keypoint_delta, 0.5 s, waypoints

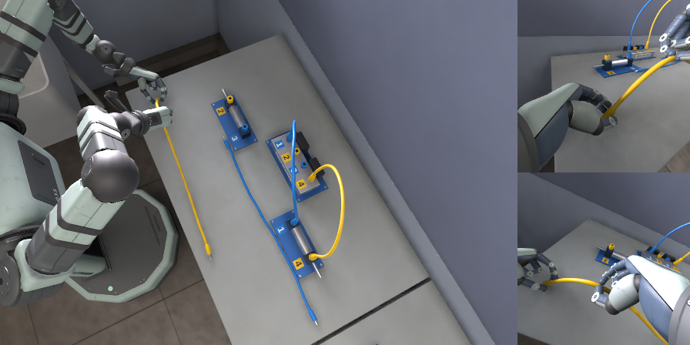R -247 899 468, -15 89 43, 96 1 29, 0, tips 15 30 92, 16 44 92, 5 38 52, -9 36 47. L -288 981 568, 28 64 -72, -94 1 -35, 16, tips 13 -27 104, 20 -55 105, 6 -55 105, -8 -34 49. Base. Camera 1009, 4 95 31, 100 -5 0

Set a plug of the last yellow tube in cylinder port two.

R500500500t502517490i503485489m500500500r500500500 L500498501496497497504498500t500503500i500500500m500500500r500500505 B500500500
